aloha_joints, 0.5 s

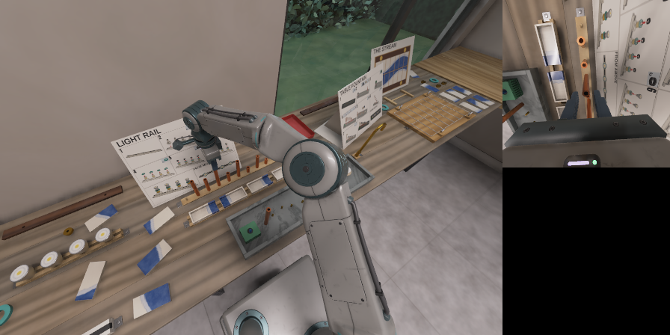R joints -69 57 50 65 -41 76 -66, 37 643 166, 0 -1 -100, 1 100 -1, 29. Torso joints 516. Base. Head 60 54. Camera -40 213 717, 29 51 -81, 87 -50 0
[-1.198, 0.995, 0.865, 1.129, -0.723, 1.319, -1.144, 0.26, 0.516, 0.000, 0.000, 0.000, 1.051, 0.949]

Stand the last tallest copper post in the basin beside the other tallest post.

[-1.202, 1.037, 0.840, 1.161, -0.746, 1.250, -1.135, 0.26, 0.515, 0.000, 0.000, 0.000, 1.051, 0.949]
